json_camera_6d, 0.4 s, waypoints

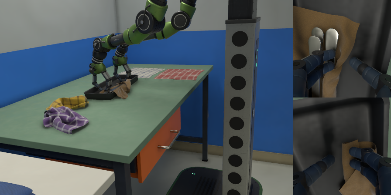R -141 -114 1749, 20 95 22, 90 -9 -42, 23, tips 0 -21 146, 12 20 146, -12 19 147. L -230 -49 1545, 28 94 18, -89 18 42, 23, tips 0 21 146, 12 -20 147, -12 -20 147. Base. Camera 1204, -5 -96 -28
{"right": {"position": [-0.141, -0.114, 1.749], "rotation": [0.378, -0.282, 0.882, 0.904, -0.095, -0.417], "gripper": 0.023, "thumb": [0.000, -0.021, 0.146], "index": [0.012, 0.020, 0.146], "middle": [-0.012, 0.019, 0.147]}, "left": {"position": [-0.230, -0.049, 1.545], "rotation": [-0.360, 0.279, -0.890, -0.891, 0.181, 0.417], "gripper": 0.023, "thumb": [0.000, 0.021, 0.146], "index": [0.012, -0.020, 0.147], "middle": [-0.012, -0.020, 0.147]}, "base": [0.000, 0.000, 0.000]}

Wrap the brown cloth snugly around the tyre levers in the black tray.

{"right": {"position": [-0.137, -0.113, 1.747], "rotation": [0.377, -0.281, 0.882, 0.900, -0.115, -0.421], "gripper": 0.007, "thumb": [0.000, -0.012, 0.146], "index": [0.012, 0.012, 0.146], "middle": [-0.012, 0.010, 0.147]}, "left": {"position": [-0.226, -0.049, 1.543], "rotation": [-0.360, 0.279, -0.890, -0.891, 0.181, 0.417], "gripper": 0.007, "thumb": [0.000, 0.012, 0.146], "index": [0.012, -0.011, 0.147], "middle": [-0.012, -0.012, 0.147]}, "base": [0.000, 0.000, 0.001]}
